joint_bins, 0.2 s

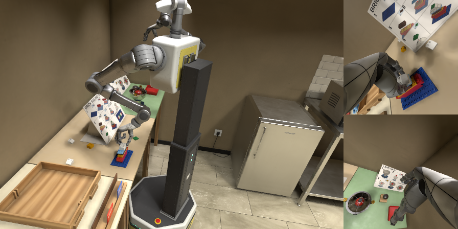R joints 14 78 16 131 76 -93 40, 504 -458 572, 0 0 -100, 100 0 0, 104, tips 9 -10 133, 25 112 135, 7 113 135, -11 113 131. L joints 59 12 -141 125 -146 106 -6, 192 254 94, -11 26 -96, -91 -41 0, 25, tips 15 -29 133, 26 -70 135, 7 -71 135, -12 -46 60. Torso joints 930. Base. Camera -535 1144 951, 38 -79 -48, -87 -48 11

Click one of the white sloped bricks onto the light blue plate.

128 128 128 128 128 128 128 255 128 128 128 128 128 128 128 128 128 128 128 128 129 128 129 130 129 129 129 27 130 148 136 129 118 132 128 119 132 128 128 128 128 128 128 128
